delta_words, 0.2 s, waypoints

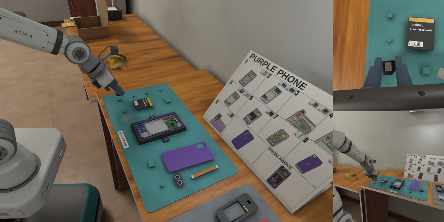R -149 465 640, 46 84 29, 53 0 -85, 21. Base. Camera 513, 4 66 75, 100 -6 0

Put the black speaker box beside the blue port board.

R right 12 up 8 near 19 cw 1 close 1
